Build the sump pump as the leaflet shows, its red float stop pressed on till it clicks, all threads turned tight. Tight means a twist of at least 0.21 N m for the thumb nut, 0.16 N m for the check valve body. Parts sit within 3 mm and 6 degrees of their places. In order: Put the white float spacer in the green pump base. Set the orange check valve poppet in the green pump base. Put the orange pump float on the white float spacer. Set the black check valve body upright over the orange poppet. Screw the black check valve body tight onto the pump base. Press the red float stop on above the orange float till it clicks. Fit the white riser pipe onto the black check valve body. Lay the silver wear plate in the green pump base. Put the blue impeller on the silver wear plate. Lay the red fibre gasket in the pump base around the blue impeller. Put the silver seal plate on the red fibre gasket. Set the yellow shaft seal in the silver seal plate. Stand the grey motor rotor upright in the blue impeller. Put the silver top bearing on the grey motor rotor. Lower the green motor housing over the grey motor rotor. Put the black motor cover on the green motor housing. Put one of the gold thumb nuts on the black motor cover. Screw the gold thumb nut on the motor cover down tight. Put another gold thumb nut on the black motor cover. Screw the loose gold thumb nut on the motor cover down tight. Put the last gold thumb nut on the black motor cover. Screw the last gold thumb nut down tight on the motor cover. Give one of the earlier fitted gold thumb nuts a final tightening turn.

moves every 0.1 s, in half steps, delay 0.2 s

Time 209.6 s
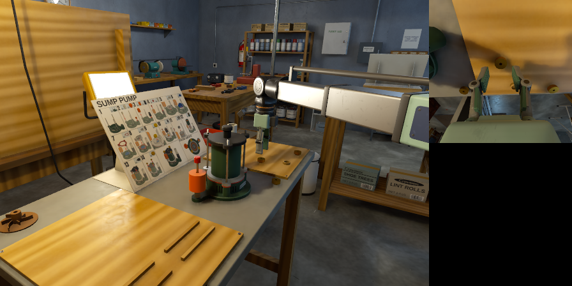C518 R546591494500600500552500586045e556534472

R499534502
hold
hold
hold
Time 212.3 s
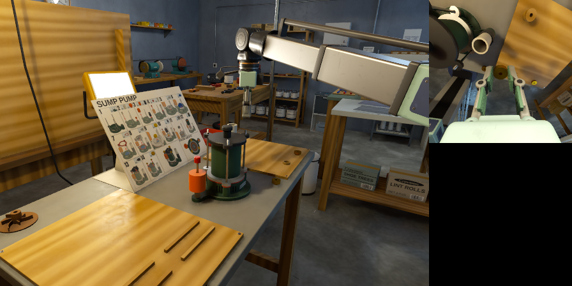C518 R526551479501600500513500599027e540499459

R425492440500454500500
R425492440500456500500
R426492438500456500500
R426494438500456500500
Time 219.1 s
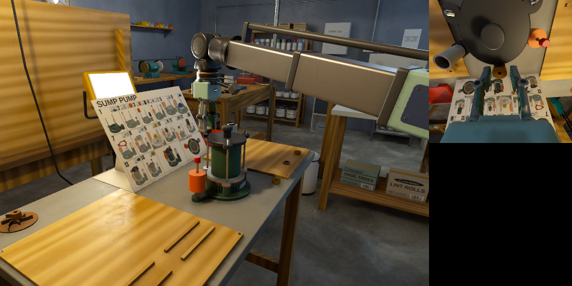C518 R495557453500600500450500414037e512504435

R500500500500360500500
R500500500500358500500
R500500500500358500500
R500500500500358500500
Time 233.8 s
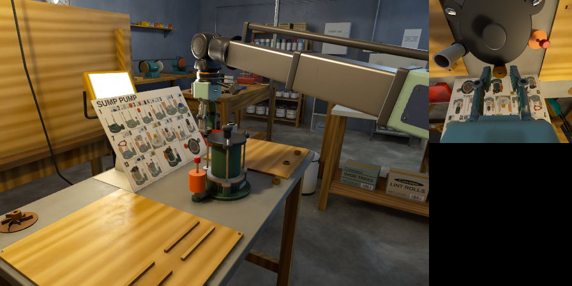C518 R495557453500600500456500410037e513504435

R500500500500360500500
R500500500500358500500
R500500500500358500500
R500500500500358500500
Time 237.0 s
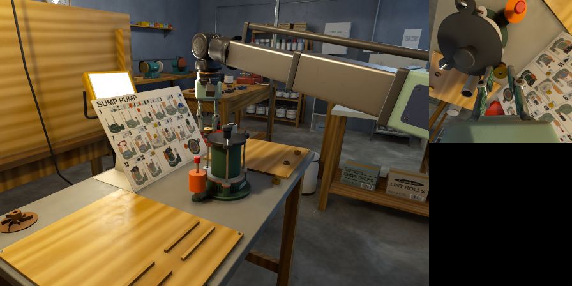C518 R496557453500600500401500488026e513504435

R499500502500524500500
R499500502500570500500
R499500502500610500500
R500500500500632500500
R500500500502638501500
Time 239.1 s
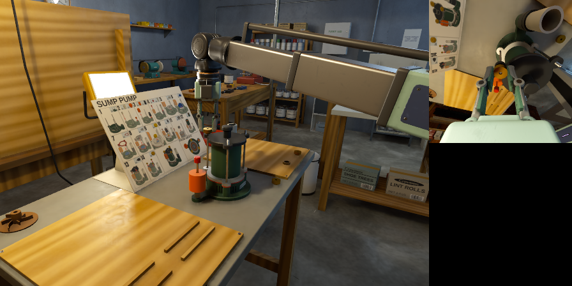C518 R496557454500600500598500482026e513504436

R498500496500642500500
R497500498502642501500
R497500498502642501500
R497500498502642501500
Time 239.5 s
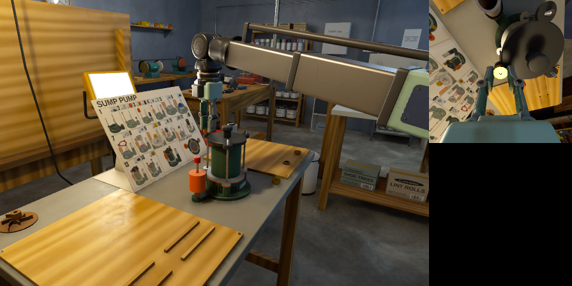C518 R496557454500600500543500410026e513504436

R497498498502642501500
R497498498502616501500
R498498499502572501500
hold
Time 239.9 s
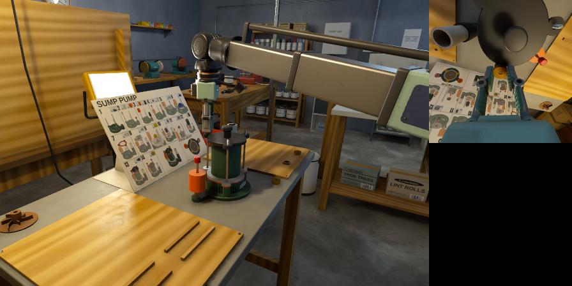C518 R496557453500600500463500407026e513505436

R497498500500510500500
hold
hold
R497498500500500500511
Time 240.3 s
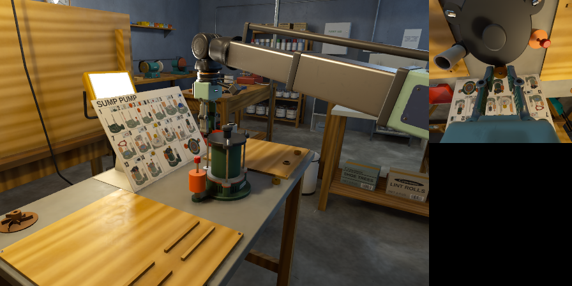C518 R496557453500600500443500418026e513505435

hold
hold
hold
R500500500500492500500
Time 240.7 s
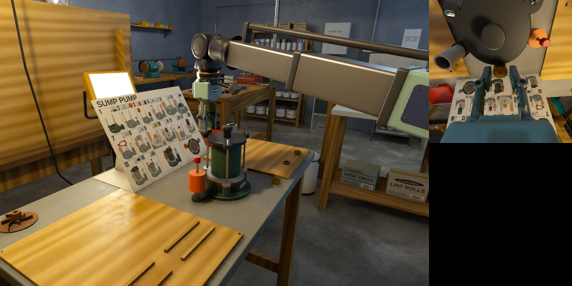C518 R495557453500600500443500418037e512504436

R500500500500452500500
R500500500500408500500
R500500500500376500500
R500500500500364500500
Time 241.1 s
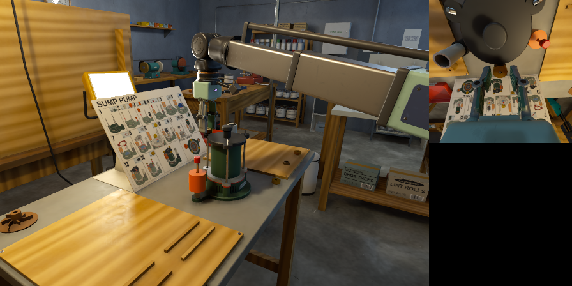C518 R495557453500600500450500414037e512504436

R500502500500360500500
R500502500500358500500
R500500500500358500500
R500500500500358500500
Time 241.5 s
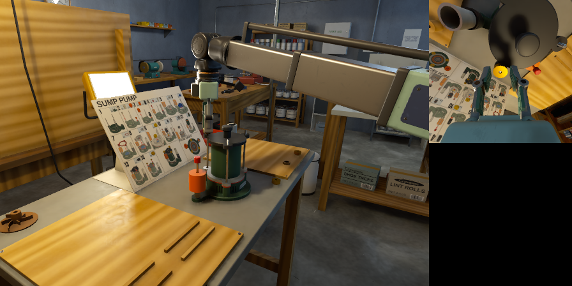C518 R495557453500600500533500406037e513504436

R500500500500358500500
R500500500500358500500
R500500500501358498500
R500500500501358498500
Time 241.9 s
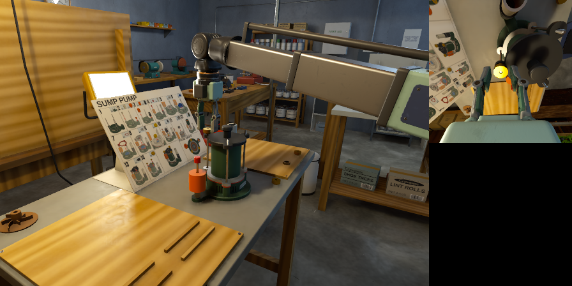C518 R495557453500600500592500461037e513504436

R500500500501358498500
R500500500498358499500
R500500500498358499500
R500500500500358500500
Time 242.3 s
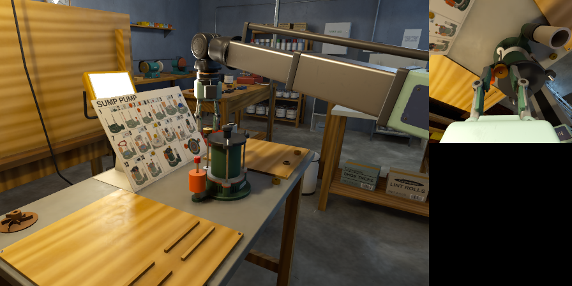C518 R495557453500600501594500533037e513504435

R500500500500358500500
R501500498500358500500
R500500500500360500500
R500500500500360500500
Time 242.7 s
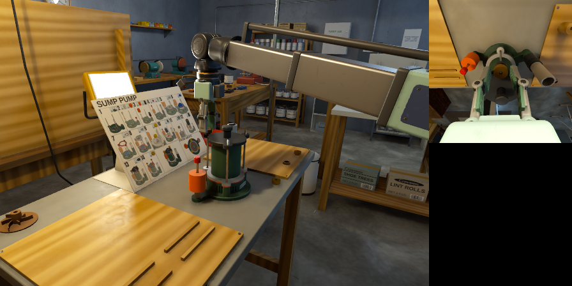C518 R495557453500600500539500592037e513504435

R500500500500358500500
R500500500500358500500
R500500500501358498500
R500500500501358498500
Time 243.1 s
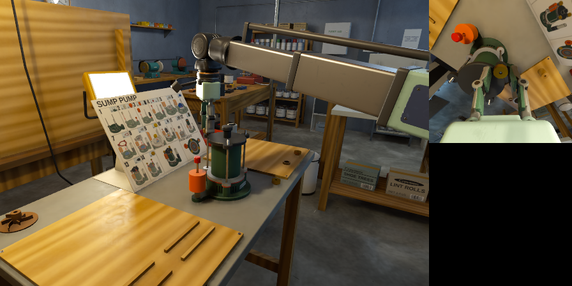C518 R495557453500600500449500586037e513504436

R500500500500358500500
R500500500500366500500
R500500500500404500500
hold
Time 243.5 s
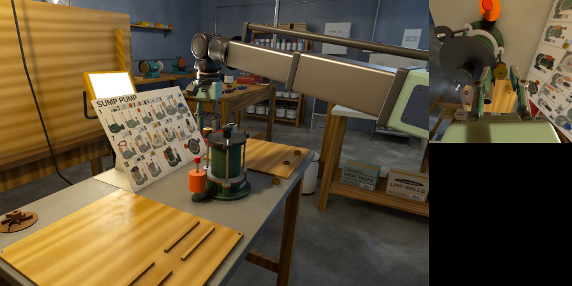C518 R495557453500600500402500520037e513504435

R500500500500482500500
R500500500500496500463
hold
hold
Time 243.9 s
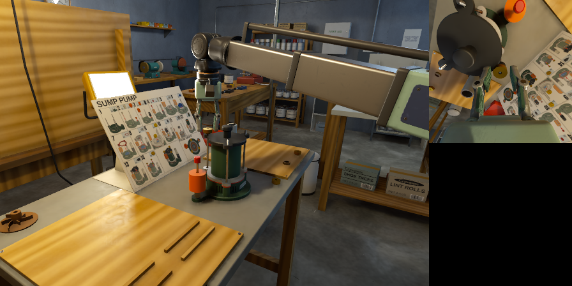C518 R495557453500600500401500488037e513504435

hold
R498500499500508500500
R498500499500544500500
R498500499500588500500
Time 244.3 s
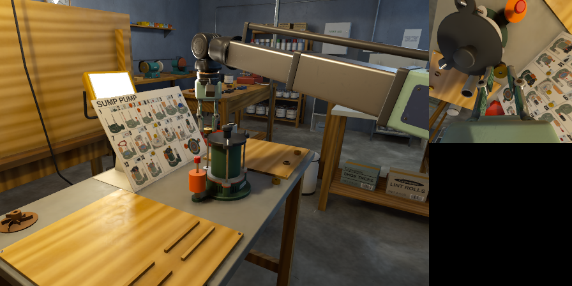C518 R496557453500600500401500488026e513504435

R500500500500618500500
R500500500500632500500
R500500500500636500500
R500500500500636500500
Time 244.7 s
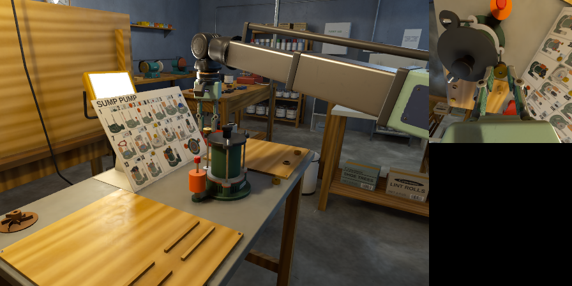C518 R496557453500600500404500528026e513504435

R500500500502636501500
R500500500502636501500
R500500500502636501500
R500500500502638501500
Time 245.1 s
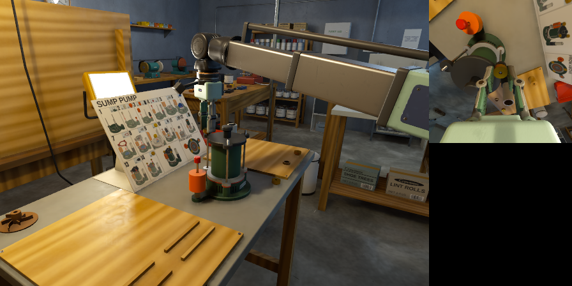C518 R495557454500600500462500592026e512504436

R498500499502638501500
R500500497502638501500
R500500497500636500500
R500500497500636500500
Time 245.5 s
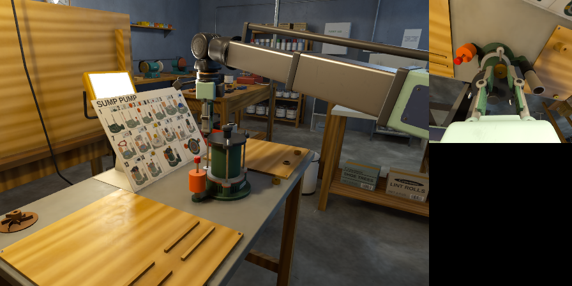C518 R495557454500600500541500591026e513504436

R500500497500636500500
R500500497500636500500
R500500497500636500500
R500498497500636500500
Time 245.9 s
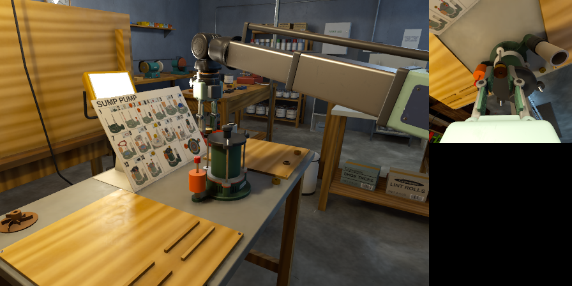C518 R496557454500600500594500534026e513504436

R500498497500636500500
R500498497500630500500
R500498497500592500500
R498498499500550500500
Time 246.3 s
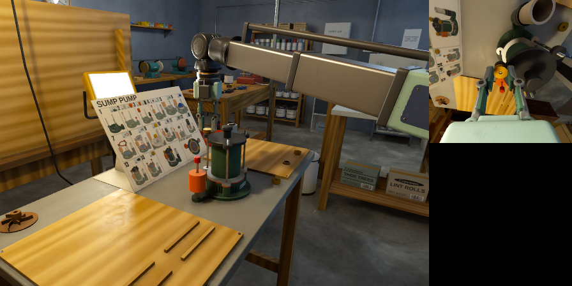C518 R496557454500600500594500466026e513504436

hold
hold
hold
hold
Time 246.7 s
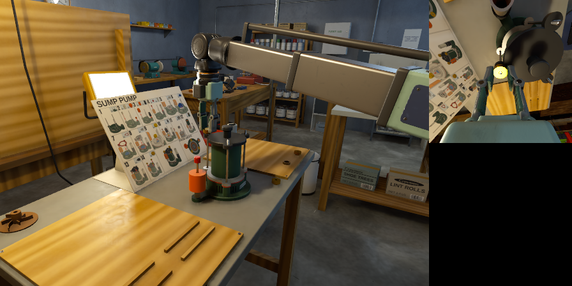C518 R496557454500600500572500431026e513505436

R498498499502500501510
hold
hold
R500500500500498500500
hold
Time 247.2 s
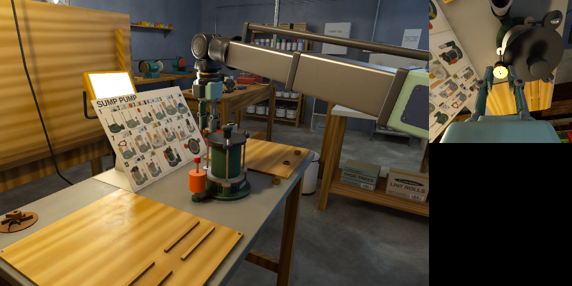C518 R495557453500600500572500431036e513504435

hold
hold
R506464499500498500500
R514432498500492500500
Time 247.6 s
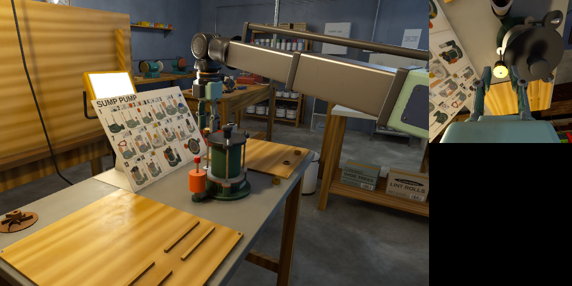C518 R495557453500600500572500431036e513504435

R538424499500480500500
R563442500500468500508
R580468504500460500500
R589486503500456500500
